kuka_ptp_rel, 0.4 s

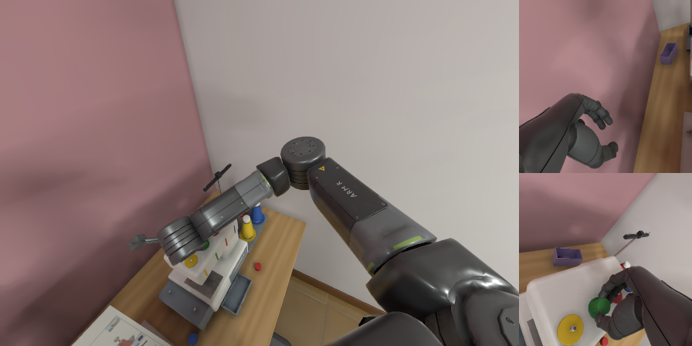R joints 88 5 -106 107 -129 93 -60, 391 50 267, -1 0 -100, 97 -23 -1, 19, tips 14 30 123, 23 64 124, 6 64 124, -10 40 62, -21 39 56. L joints 85 124 -84 126 92 -53 3, 250 501 382, 0 0 -100, -100 0 0, 28, tips 16 -25 124, 24 -68 125, 7 -68 125, -10 -40 66, -21 -39 59. Torso joints 398. Base. Camera 69 -25 780, 72 -26 -64, -33 -94 0

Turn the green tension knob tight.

R: PTP_REL {A1 -5.65, A2 -10.05, A3 6.44, A4 -19.84, A5 14.65, A6 19.27, A7 30.75}
R: GRIP(3.9)
R: SET_thumb({thumb_x 1.1, thumb_y -0.4, thumb_z 0.0})
R: SET_ring({ring_x 0.1, ring_y 0.0, ring_z -1.6})
R: SET_little({little_x -0.7, little_y 0.2, little_z -1.4})
L: PTP_REL {A1 -0.03, A2 0.04, A3 0.09, A4 0.25, A5 -0.16, A6 -0.03, A7 0.26}
L: GRIP(27.8)
